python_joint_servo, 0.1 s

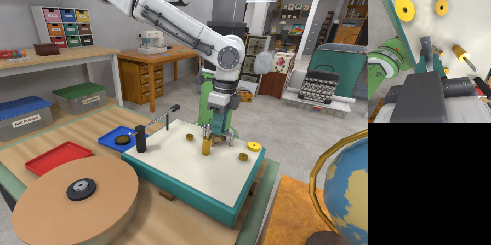R joints -14 89 -116 102 -97 64 -160, 520 370 915, 0 0 -100, 99 14 0, 21. Torso joints 508. Base. Camera 981 618 1208, -67 -57 -47, -66 75 4
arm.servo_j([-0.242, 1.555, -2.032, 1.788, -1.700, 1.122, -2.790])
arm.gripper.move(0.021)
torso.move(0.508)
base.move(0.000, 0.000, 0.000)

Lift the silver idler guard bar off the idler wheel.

arm.servo_j([-0.224, 1.592, -2.006, 1.821, -1.668, 1.141, -2.791])
arm.gripper.move(0.000)
